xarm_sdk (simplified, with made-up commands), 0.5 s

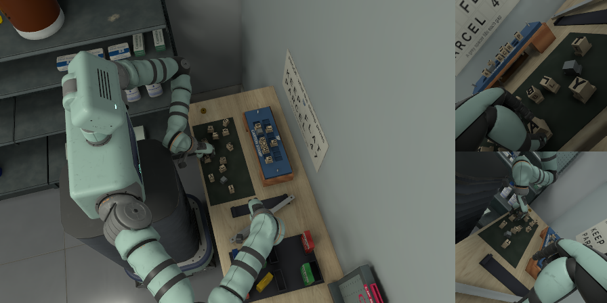R 398 -235 178, 0 0 -100, 9 100 0, 60, tips 13 -11 103, 13 88 104, 5 36 63. L 301 80 21, 0 0 -100, -100 -3 0, 8, tips 12 -24 104, 13 -53 105, 6 -37 62. Base. Camera 276 -570 1321, 7 45 -89, 97 -24 -4
right.set_servo_cartesian([397.6, -234.6, 178.0, 179.7, 0.0, 175.1])
right.set_gripper_position(631)
right.move_thumb(12.7, -10.6, 103.2)
right.move_index(13.0, 87.6, 104.3)
right.move_middle(4.9, 36.2, 62.9)
left.set_servo_cartesian([301.0, 80.1, 21.2, 179.8, 0.2, -88.2])
left.set_gripper_position(88)
left.move_thumb(12.5, -24.1, 104.1)
left.move_index(12.7, -53.4, 105.4)
left.move_middle(5.6, -36.7, 61.8)
base.move(0.0, 0.0, 0.0)

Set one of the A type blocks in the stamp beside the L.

right.set_servo_cartesian([397.4, -234.3, 178.1, 179.7, 0.0, 175.1])
right.set_gripper_position(633)
right.move_thumb(12.6, -10.3, 103.3)
right.move_index(13.7, 89.0, 104.3)
right.move_middle(5.0, 36.2, 62.7)
left.set_servo_cartesian([301.9, 79.9, 37.4, 179.8, 0.2, -88.2])
left.set_gripper_position(0)
left.move_thumb(13.5, -34.1, 101.1)
left.move_index(14.5, -43.1, 102.1)
left.move_middle(5.7, -36.7, 58.1)
base.move(0.0, -0.2, 0.0)
